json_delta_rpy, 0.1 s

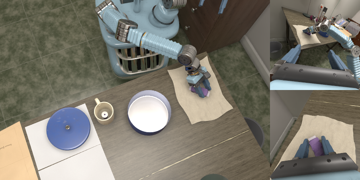R 684 162 30, 62 37 -70, 56 -82 7, 44. L 330 264 185, 79 -50 -37, -44 -87 24, 94. Camera 1023 -296 1280, -32 10 -94, 22 97 3

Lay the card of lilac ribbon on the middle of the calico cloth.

{"right": {"position": {"x": 1.3, "y": -1.0, "z": 0.9}, "grip": 0.40}}
